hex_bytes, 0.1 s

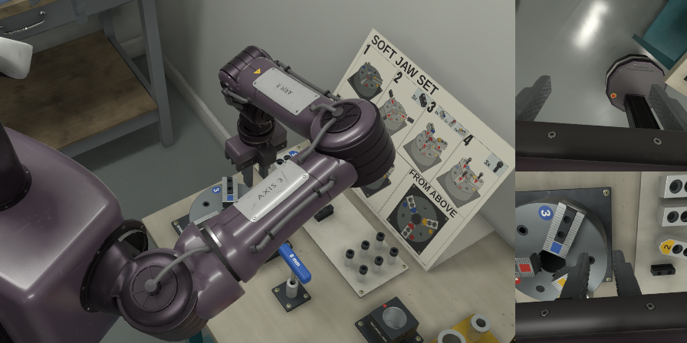R 7 983 787, 0 100 0, 82 0 57, 26. L -379 759 1022, 0 100 0, 86 0 -51, 110. Base. Camera 1973, 1 78 63, 100 -1 0

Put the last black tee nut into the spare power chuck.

733896811803802546C3F800800800800800800000800800800
